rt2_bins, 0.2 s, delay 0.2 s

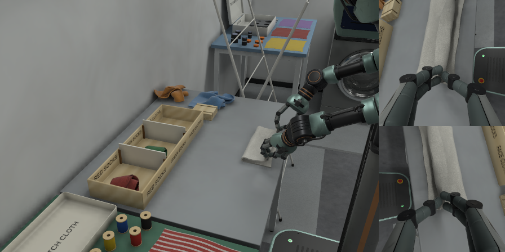R 261 -109 50, 45 44 -78, 88 -11 45, 0, tips 0 -8 144, 12 5 146, -12 8 146. L 260 101 50, 45 -44 -78, -88 -11 -45, 0, tips 0 7 144, 12 -6 145, -12 -9 146. Base. Camera 89 1230 800, 34 -80 -50, -92 -39 -1

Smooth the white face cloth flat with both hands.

0 128 129 126 128 124 128 255 128 128 128 128 128 128 128 128 128 127 127 126 127 124 130 255 128 128 128 128 128 128 128 128 128 128 128 128
